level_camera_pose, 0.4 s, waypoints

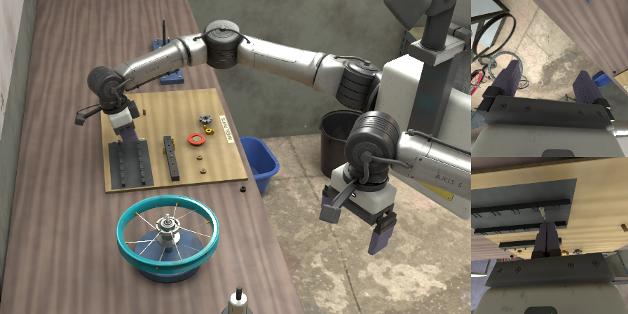R -239 927 1325, 27 96 9, -31 0 95, 0. L 230 690 748, 0 100 0, -64 0 77, 94. Base. Camera 1830, 3 60 80, 100 -5 0
R440732581527596509469500595000 L557672437500600500436500577094 B500500500

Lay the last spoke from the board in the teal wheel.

R444726561513598516422500563000
